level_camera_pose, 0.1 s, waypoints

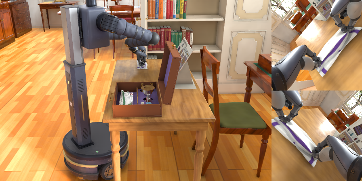R 37 712 2248, 1 100 0, 96 -1 28, 0, tips 15 38 125, 24 49 125, 7 48 126, -10 43 56, -22 42 51. L 37 710 2424, 0 100 0, -95 0 31, 0, tips 16 -39 126, 23 -45 124, 8 -50 127, -10 -43 56, -22 -42 51. Base. Camera 742, -1 39 92, 100 2 0
R509678812501600500596499528000t500500500i500500500m500500500r500500500l500500500 L509678856500600500405500531000t500500500i500500500m500500500r500500500l500500500 B500500500

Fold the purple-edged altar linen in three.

Rt501515495i499496498m499493496l501498502 Lt500484495i499503499m498509495l501501500 B500500501
